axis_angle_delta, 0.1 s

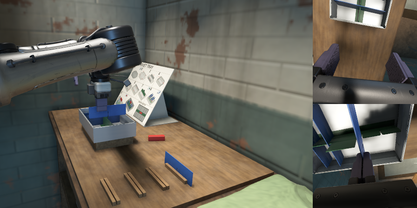R 591 -24 950, 0 -1 -100, -46 -89 0, 1. L 700 183 1010, -16 -30 -94, -89 46 0, 94. Camera -11 -694 1203, 80 55 -26, 58 -82 3

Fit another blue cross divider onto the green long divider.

right position: 0.0 -0.1 -0.6; gripper: 0.0
left position: 0.0 0.0 0.0
